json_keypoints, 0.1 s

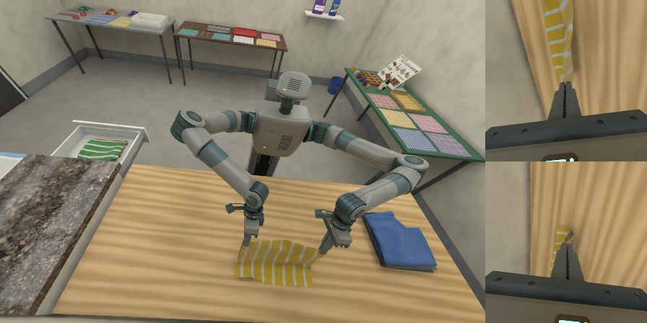R 686 -138 985, 33 1 -94, -94 -2 -33, 2. L 681 183 983, 33 1 -95, -95 -1 -33, 2. Base. Camera 897 -216 1752, -63 3 -77, -9 99 11
{"right": {"points": [646.3, -138.9, 1098.0, 696.8, -137.4, 988.6, 675.6, -137.8, 981.1]}, "left": {"points": [642.1, 182.5, 1096.6, 670.7, 183.0, 979.5, 691.9, 183.4, 986.8]}, "base": [0.0, 0.0, 0.000]}

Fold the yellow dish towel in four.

{"right": {"points": [618.1, -139.9, 1074.9, 667.4, -138.4, 965.0, 648.5, -138.8, 958.4]}, "left": {"points": [612.6, 182.6, 1072.9, 643.2, 182.6, 956.5, 662.0, 182.9, 963.2]}, "base": [-0.1, 0.1, 0.000]}
